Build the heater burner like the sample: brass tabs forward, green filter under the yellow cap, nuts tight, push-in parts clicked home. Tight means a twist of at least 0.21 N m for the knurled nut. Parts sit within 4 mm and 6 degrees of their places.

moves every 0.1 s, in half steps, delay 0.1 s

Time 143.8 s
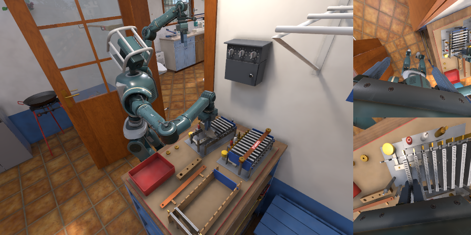C535 R529666446500600499583500556008e476621394 L503561558501600500515500401110e443542583

R500530500
R501520501
R501510501
hold
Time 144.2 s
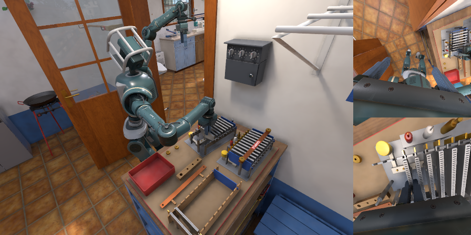C535 R529672446500600499583500556008e475623394 L503561557501600501515500401110e443542583

hold
R501500499500500500510
R501500499500500500505
hold
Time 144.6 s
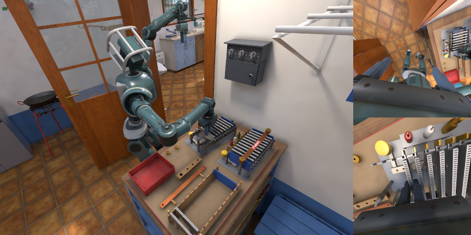C535 R529672446500600499583501556017e475623394 L503561558501600500515500401110e443542583

R501500501
hold
hold
hold
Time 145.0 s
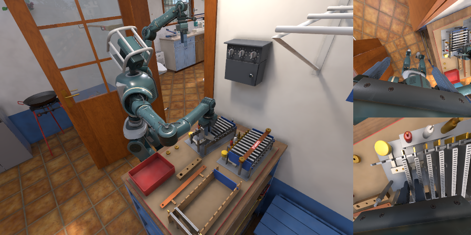C535 R529672446500600499583500556013e476623394 L503561558501600500515500401110e443542583

hold
hold
hold
hold
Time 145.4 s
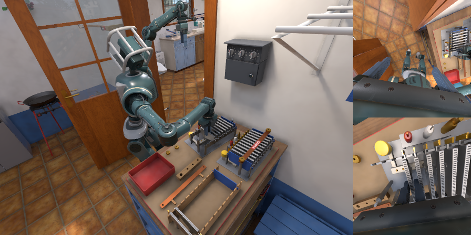C535 R529672446500600499583500556013e476623394 L503561558501600500515500401110e443542583

R500476500
R497452497
R492432483
R486430460500500500506
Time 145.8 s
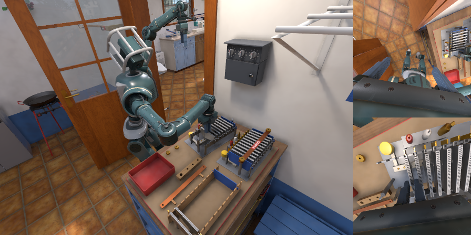C535 R529665446500600499583500556013e476621394 L503561558501600500515500401110e443542583

R475456432501498499500
R466488409500496500500
R464506401500496500500
R465512399500496500500
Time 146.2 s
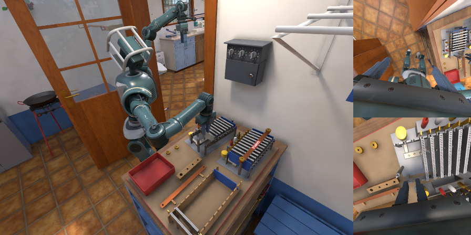C535 R522658427500600500582500558019e461616385 L503561557500600500515500401110e443542583

R465512399500496500500
R465512399500496500500
R464512401
R464512401500498500500
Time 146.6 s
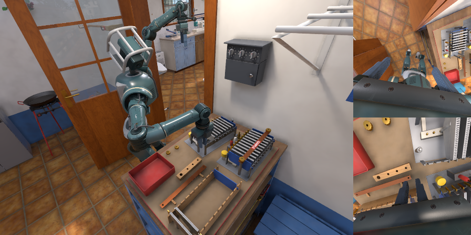C535 R516660407500600500580500560019e447613381 L503561558501600500515500401110e443542583

R464512398500496500500e442488493
R464512398500496500500
R465510399500496500500
R464512401500496500500
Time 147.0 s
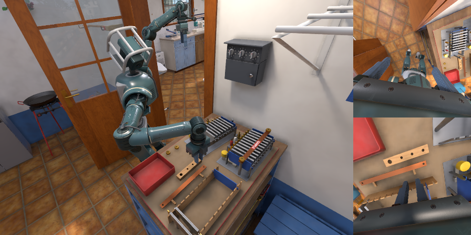C535 R507663382500600500578500562019e432609379 L503561558501600500515500401110e443542583

R465512399500496500500
R465512399499496499500
R465512399499496499500
R465512399
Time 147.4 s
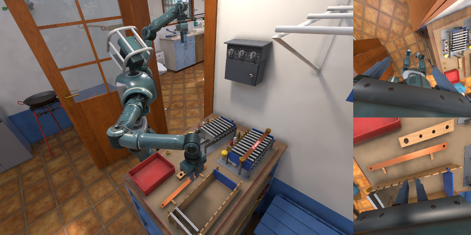C535 R500666359501600500576499565019e427607380 L503561558501600500515500401110e443542583

R465510399500496500500e503508500
R467510401
R468512405499496499500
R471512414
